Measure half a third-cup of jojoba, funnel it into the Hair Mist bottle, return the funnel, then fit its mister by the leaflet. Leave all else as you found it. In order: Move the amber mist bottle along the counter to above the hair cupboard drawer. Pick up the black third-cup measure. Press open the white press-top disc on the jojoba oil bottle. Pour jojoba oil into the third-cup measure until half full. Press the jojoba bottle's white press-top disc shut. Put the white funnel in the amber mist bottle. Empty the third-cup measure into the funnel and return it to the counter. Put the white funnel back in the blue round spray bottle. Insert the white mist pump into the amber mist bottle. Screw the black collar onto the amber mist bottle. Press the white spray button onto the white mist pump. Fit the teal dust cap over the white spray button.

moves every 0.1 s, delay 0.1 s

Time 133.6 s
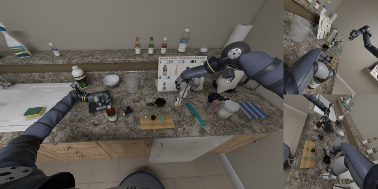C545 R554581338501600500409500541030t515525624i523569625m507570625r490540566l478539560e624552270 L448612338572519433432498426011t515473625i516436626m507456567r490459559l478460554e385600274 E508545

Lm500499503r500501503l500500502
Lm500500502
Li500500499m500500502r500500502l500500502
L499499501r500500502
L492498507m500500502l500500501
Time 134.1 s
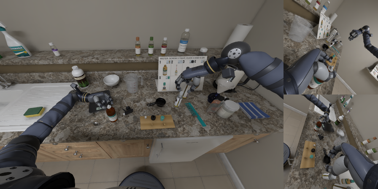C545 R553581338501600500409500541030t515525624i523569625m507570625r490540566l478539560e624552270 L448612338572519433432498426020t515478624i515428626m507455572r490461564l478460557e385600274 E508545

L485496514r500499501l501501502
L483495516m500501501r500499501
L485496514
L491498509
L496499503
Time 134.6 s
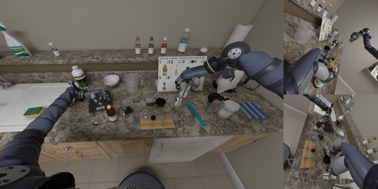C545 R553581338501600500409500541030t515525624i523569625m507570625r490540566l478539560e624552270 L441610344572519434433498426020t515478624i515428625m507456574r490460566l479461559e388598280 E508545

hold
hold
L500500500
hold
hold
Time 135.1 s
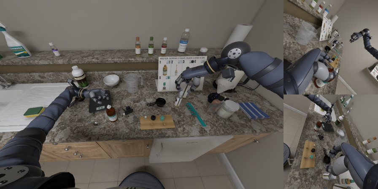C545 R553581338501600500409500541030t515525624i523569625m507570625r490540566l478539560e624552270 L440610345572519433433498426020t515478624i515428625m507456574r490460566l479461559e388598281 E508545

hold
hold
hold
hold
hold
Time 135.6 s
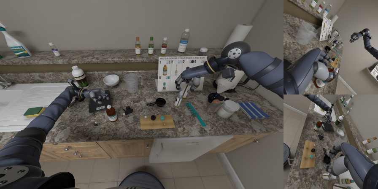C545 R553581338501600500409500541030t515525624i523569625m507570625r490540566l478539560e624552270 L440610345572519433433498426020t515478624i515428625m507456574r490460566l479461559e388598281 E508545

hold
hold
hold
hold
hold
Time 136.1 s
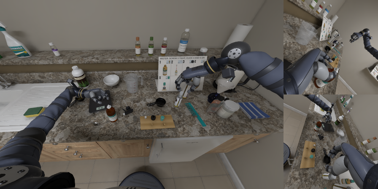C545 R553581338501600500409500541030t515525624i523569625m507570625r490540566l478539560e624552270 L440610345572519433432498426020t515478624i515428625m507456574r490460566l479461559e388598281 E508545

Lt500503501i500496502m499500504
Lt500513502i501486502m499497519r500503509l500500502
Lt500524501i503476501m498477542r499494534l501501522
Lt500528498i502474498m497454544r497464553l498480545
Lt500521497i505481497m499443528r498436542l491446542
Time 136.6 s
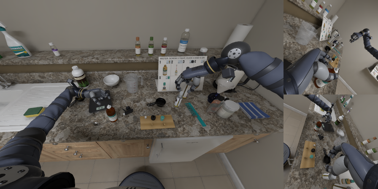C545 R553581338501600500409500541030t515525624i523569625m507570625r490540566l478539560e624552270 L440610345572519433432498426043t515491626i516413628m505452598r489463581l480463566e388598281 E508545

Lm500467508r498446518l492441519
Lm501481500r499472501l495458496
Lr500488498l500484494
Lt500501500r500493499l501493496
R500499500 L500498500l501497498
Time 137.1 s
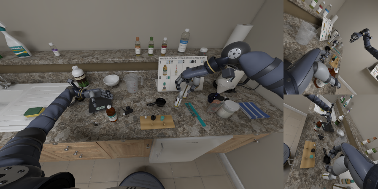C545 R553581338501600500409500541030t515525624i523569625m507570625r490540566l478539560e624552270 L440610345572519433433498426096t515512623i521394624m504395626r488397622l471399604e388598281 E508545

R500494500e500494500 L500493500e498491501
R500486500e500486500 L500486500e498483501
R500479499e500480500 L500480499e499480500
R500475499e500478501 L500475499e499479500
R500475500e500478501 L500475500e499479500
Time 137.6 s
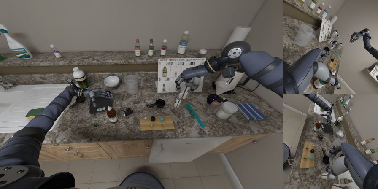C545 R553581338501600500409500541030t515525624i523569625m507570625r490540566l478539560e624552270 L440609345572519433432498426096t515512623i521394624m504394625r487393622l473398604e387597281 E508545

R500479500e500480500 L500479500e500480500
R500481500e500480500 L500481500e500480500
R500481500e500480500 L500481500e500480501
R500480500e500481500 L500480500e500480501
R500480499e500481500 L500480500e501480500
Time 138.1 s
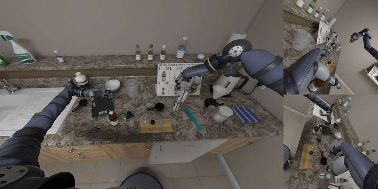C545 R553580338501600500409500541030t515525624i523569625m507570625r490540566l478539560e624552270 L440608345572519433432498426096t515512623i521394624m504394625r487393622l473398604e387597281 E508545

R500484499e501481499 L500484500e502481501
R501491500e501486499 L500491499e502487500
Le500495500
hold
L500500501
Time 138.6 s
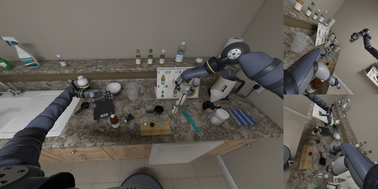C545 R554582338501600500409501541030t515525624i523569625m507570625r490540566l478539560e624553270 L440610345572519433432498426096t515512623i521394624m504394625r487393622l473398604e388598281 E508545

hold
hold
hold
B500500507
B500500521
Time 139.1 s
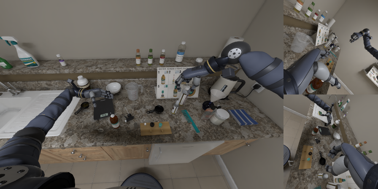C545 R554581338501600500409500541030t515525624i523569625m507570625r490540566l478539560e624552270 L440610345572519433433498426096t515512623i521394624m504394625r487393622l473398604e388597281 E508545

R498500500 B500500539
L497500500 B500500553
L496500499 B500500562
R497499500 L497500499 B500500564
B500500561
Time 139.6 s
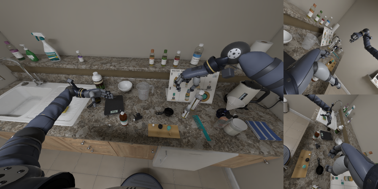C545 R553581338500600500409500541030t515525624i523569625m507570625r490540566l478539560e624552270 L440610345572519433432498426096t515512623i521394624m504394625r487393622l473398604e387597281 E508545

B500500552
B500500538
B500500521
R503500500 L502499500
L503499501
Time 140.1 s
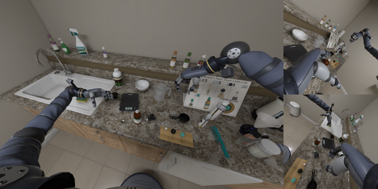C545 R553581338501600500409501541030t515525624i523569625m507570625r490540566l478539560e624552271 L440610345572519434433498426096t515512623i521394624m504394625r487393622l473398604e387597281 E508545

R502500499
hold
L499500499
hold
hold
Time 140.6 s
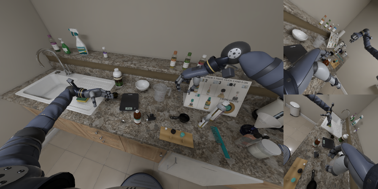C545 R553581338501600500409500541030t515525624i523569625m507570625r490540566l478539560e624552270 L440610345572519433432498426096t515512623i521394624m504394625r487393622l473398604e387597281 E508545

hold
R501500500 L501500500
hold
hold
hold
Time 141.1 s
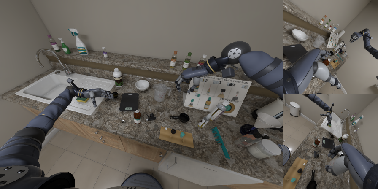C545 R553581338501600500409500541030t515525624i523569625m507570625r490540566l478539560e624552270 L440610345572519433433498426096t515512623i521394624m504394625r487393622l473398604e387597281 E508545

hold
hold
hold
hold
hold
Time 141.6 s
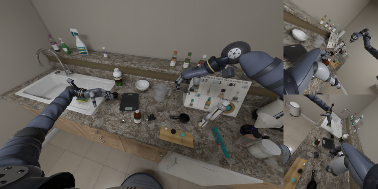C545 R553581338501600500409500541030t515525624i523569625m507570625r490540566l478539560e624552270 L440610345572519433433498426096t515512623i521394624m504394625r487393622l473398604e388597281 E508545

L508509499500495501500t500493502i500509502m500505500r500505500l500504502
L517520499501490502500
L524529499502486502500t500493501i500507501m500505500r500504500
L528533499502483502500m500505500r500504500l499500500
L531536498501482502500m500505500r500504500
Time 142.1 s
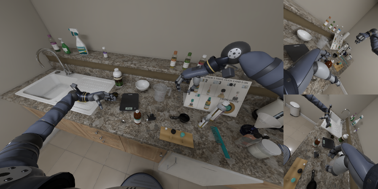C545 R553581338501600500409500541030t515525624i523569625m507570625r490540566l478539560e624552270 L447618346580522444443498418090t515506625i521403626m504399625r488398622l473404606e387601275 E508545

L532537499502481503500r500504500
L532538499502481503500e505518475
L532537498502481503500t500502499
L532536498502482503500t500497501i500503500m500502500
L530534498501483503500t500501500i500499500m499500500
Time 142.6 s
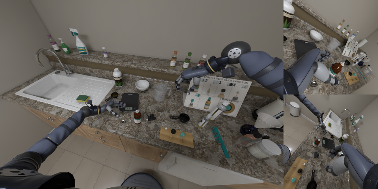C545 R553581338501600500409500541030t515525624i523569625m507570625r490540566l478539560e624552270 L465638346593527475475499403085t515504625i521404626m504404625r488403622l473405607e389612261 E508545

L524527499501486502500t500496500i500501500m500501500
L517519499501490501500t500495500m500501500
L510511499501494501500
L504505500t500503500i500499500m500499500
hold
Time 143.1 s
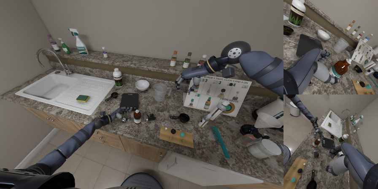C545 R553581338501600500409500541030t515525624i523569625m507570625r490540566l478539560e624552270 L476651347595531497497500400078t515498625i521406626m504405625r488403622l473405607e396620254 E508545

Lt500504499
Lm500499500
hold
hold
hold
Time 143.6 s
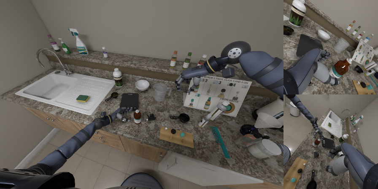C545 R553581338501600500409500541030t515525624i523569625m507570625r490540566l478539560e624552270 L477652347595531497497500400084t515503624i521404626m504404625r488403622l472405607e397620254 E508545

hold
hold
hold
hold
hold
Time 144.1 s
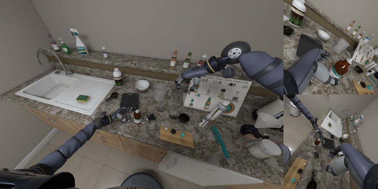C545 R553581338501600500409500541030t515525624i523569625m507570625r490540566l478539560e624552270 L477652347595531497497500400084t515503624i521404626m504404625r488403622l472405607e397620254 E508545

hold
L510505500
L520510499
L525511499
L527510499499499501500t500495500i500503500m500504500r500503500l500504502
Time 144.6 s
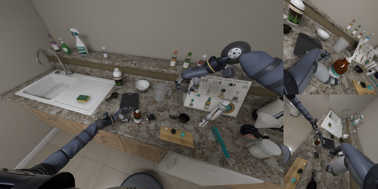C545 R554581338501600500409501541030t515525624i523569625m507570625r490540566l478539560e624552270 L481654347595531497497500400084t515503624i521404626m504404625r488403622l472405607e400622255 E508545

L528509499t500494500m500505500r500504500l500505502e512504509
L526508499500500500500t500494500i500503500m500505500r500504500e514505508
L522508499t500494500i500503500m500505500r500504500l500504501e514506506
L518506500t500494500i500503500m500505500r500504500l500505501
L510503500t500495500i500503500m500505500r500504500l500505500
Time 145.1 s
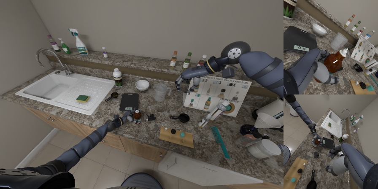C545 R553581338501600500409500541030t515525624i523569625m507570625r490540566l478539560e624553270 L494659346595531498498500400073t515497624i521408626m504409625r488407622l472409609e407625258 E508545

Lt500495500i500503500m500505500r500504500l500504500
L500500499t500495500i500503500m500505500r500505500l500504500
Lt500495500i500503500m500505500r500505500l500504500
Lt500496500i500504500m500505500r500505500l500504500
Lt500496500m500505500r500505500l500504500
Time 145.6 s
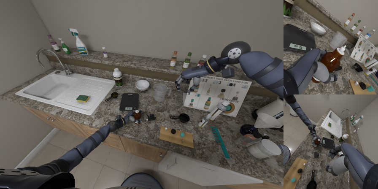C545 R553581338501600500409500541030t515525624i523569625m507570625r490540566l478539560e624552270 L498660346595531498498500400058t515488624i521413626m504417625r488414622l472418609e409626259 E508545

Lt500496500i500504500m500505500r500505500l500504500
Lt500496500i500504500m500505500r500505500l500504500
Lt500497500i500504500m500505500r500505500l500504500
Lt500497500i500504500m500505500r500505500l500499500
Lt500502500i500505500m500505500r500505500l500499500
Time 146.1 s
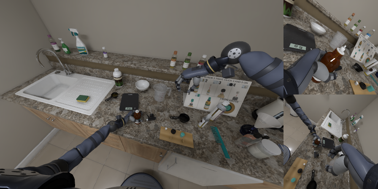C545 R553581338501600500409500541030t515525624i523569625m507570625r490540566l478539560e624552270 L498660346595531498498500400045t515482624i521419626m504426625r488423622l472424609e409626259 E508545

Li500505500m500505500r500505500
Li500506500m500505500r500505500
Li500506500m500505500r500505500
Li500506500m500505500r500506500
Li500506500m500505500r500501500
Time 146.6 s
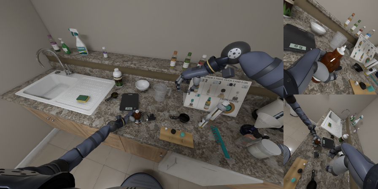C545 R553581338501600500409500541030t515525624i523569625m507570625r490540566l478539560e624552270 L498660346595531498498500400039t515484624i521427626m504433625r488430622l472423609e409626259 E508545

Li500506500m500505500
Li500507500m500505500
Li500507500m500505500
Lm500505500
Li500500499m500506499
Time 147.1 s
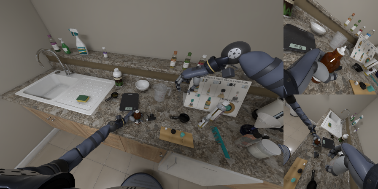C545 R553581338501600500409500541030t515525624i523569625m507570625r490540566l478539560e624552270 L498660346595531498498500400030t515485624i521437626m504442626r488432622l472423609e409626259 E508545

Lm500506500
Lt500491499i500506498m500501499r500502499
L499500499t501478496i500513497m500504497r500503499
Lt503467492i499518495m500508495r500504499l500501500
Lt503468491i499518493m500510495r500505499
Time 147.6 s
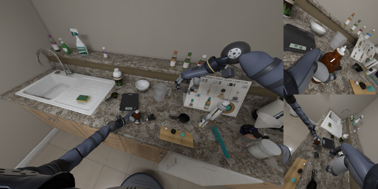C545 R553581338501600500409500541030t515525624i523569625m507570625r490540566l478539560e624552270 L498660346595531498498500400025t515483624i521440625m504445626r488433621l472423609e409626259 E508545

Lt503472492r500505499
Lt502473493i499518493r500505499l500501500
Rt500498500i500503500m500502500 Li498515494
R500509498500497500500t500489500i500511500m500510500
R501521496500493500500i500511500m500510500
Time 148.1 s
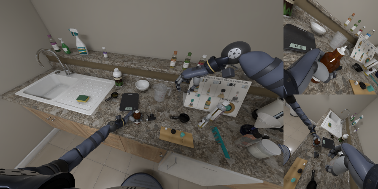C545 R553581338501600500409500541031t515524624i523569625m507570625r490540566l478539560e624552270 L498660346595531498498500400017t515477622i521443624m503447624r487436621l472424609e409626259 E508545

R501532494500489500500 Li500515495r501504499l500502500
R502541492500485500500
R503547491500483500500
R502548490500483500500e499520498
R501549490500483500500e498518499
